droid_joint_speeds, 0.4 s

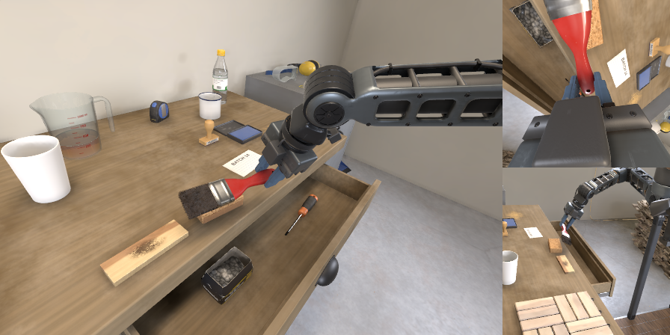R joints 102 96 -100 130 70 -60 -42, 684 -297 251, 42 -10 -90, 87 -22 43, 30. Torso joints 300. Camera 456 82 562, 48 -67 -56, -76 -64 10

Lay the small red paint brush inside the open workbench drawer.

[0.04, 0.19, -0.14, -0.13, 0.58, -0.13, -0.83, 1.00, -0.009]
